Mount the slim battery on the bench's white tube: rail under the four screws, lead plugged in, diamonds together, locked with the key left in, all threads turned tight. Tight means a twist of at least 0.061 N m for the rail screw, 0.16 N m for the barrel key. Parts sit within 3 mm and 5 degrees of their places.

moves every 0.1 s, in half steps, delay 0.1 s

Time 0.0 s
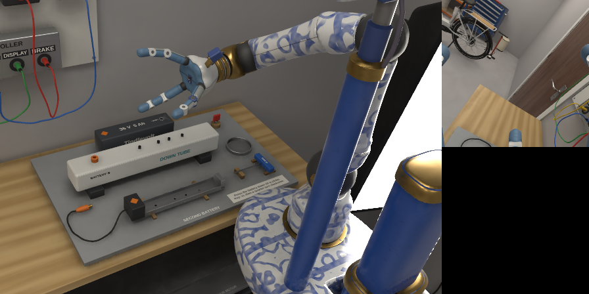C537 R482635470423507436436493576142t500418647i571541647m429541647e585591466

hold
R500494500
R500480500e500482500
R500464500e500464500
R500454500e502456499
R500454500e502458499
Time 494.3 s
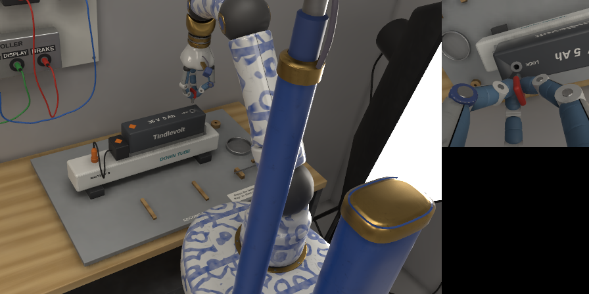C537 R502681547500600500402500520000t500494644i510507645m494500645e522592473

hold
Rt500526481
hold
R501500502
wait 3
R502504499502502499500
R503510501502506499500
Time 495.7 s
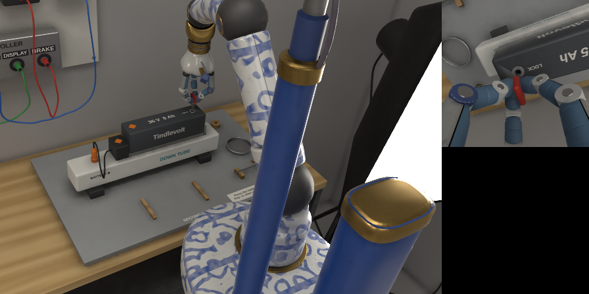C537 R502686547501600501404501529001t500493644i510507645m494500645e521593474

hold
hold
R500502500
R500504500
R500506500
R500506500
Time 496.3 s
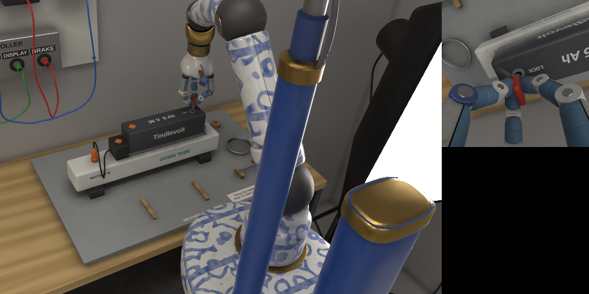C537 R502687547501600501405501530001t500493644i510507645m494500645e520593474

R500506500
R500508500
R502508499
R502508499
R500506500
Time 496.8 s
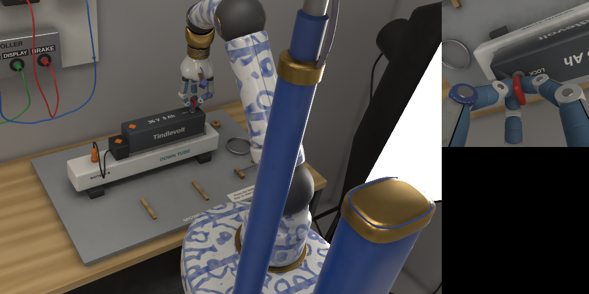C537 R503689547501600501405501530001t500493644i510507645m494500645e520593475

R500506500
R500506500
R500506500
R500504500t500527479i465477465m536482462
R500500500t500532473i461475456m540480452
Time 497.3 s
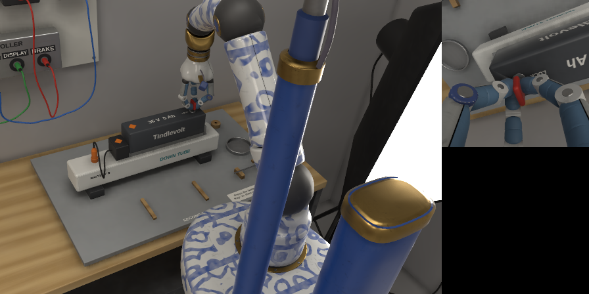C537 R503691547501600501405501530001t500493644i509507645m494500645e520594475

hold
hold
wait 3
R501500497500528500500t500528478i465476464m537482460
R501500497500558500500t500525482i467478469m534483466
R500500496499578498500t500526481
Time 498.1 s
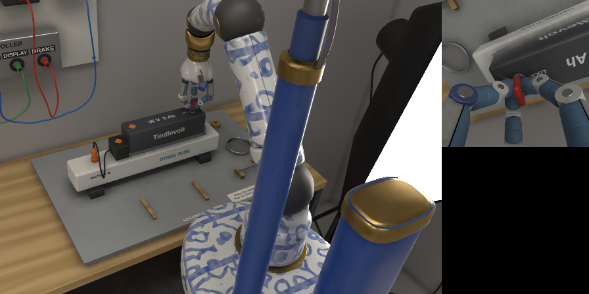C537 R503691547501600501407501538000t500493644i509508645m494500645e519594475

R500500496499592498500t500529477i464476462m538482459
R500500496502600499500t500532473i461474456m540480452
R498500496502600499500t500535469i459473449m542479445
R498500496500592500500e471512493
R498500496500582500500
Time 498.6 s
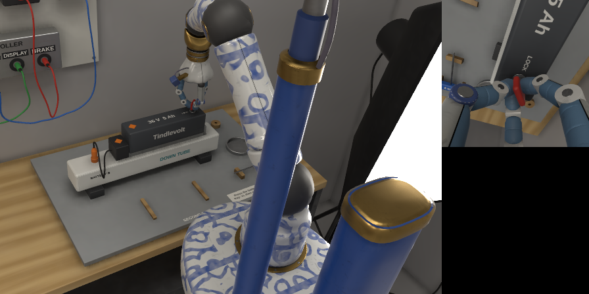C537 R502691546502600499477502597000t500494644i509508645m494500645e512597473

R498500496500568500500
R498500496500556500500
R499498498500540500500
R499498498500526500500
R497498499499514498500
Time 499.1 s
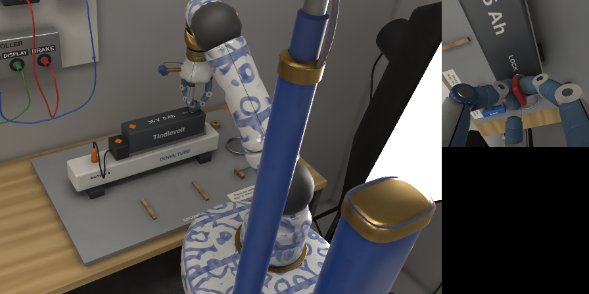C537 R502691546501600498530502595000t500494644i510507645m495501645e509598472

hold
hold
R499500498500506500500
R497500499500514500500
hold
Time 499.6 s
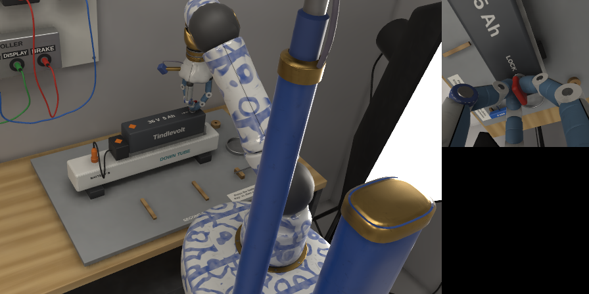C537 R502691546502600498537501593000t500494644i510507645m495501645e508599472

hold
R497498499500508500500
R497498499500514500500
R497498499500510500500
Rt500535468i458474450
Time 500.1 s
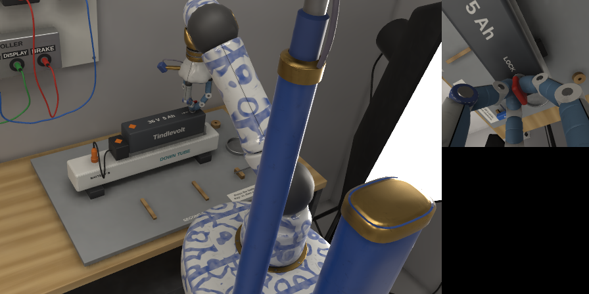C537 R502691546501600498545501589000t500494644i510507645m495501645e508599472

hold
Rt500534469i457475448
R497498499500502500500
R497498499500508500500
R497498499498512501500
R497498499498508501500
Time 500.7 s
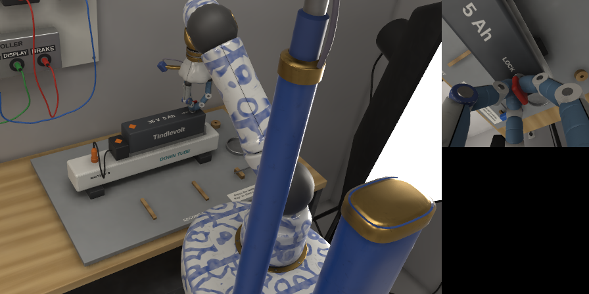C537 R502691546501600498550501587000t500494643i511506645m495502645e507599472

R497498499500504500500
hold
hold
R496498500500506500500
R496498500500514500500
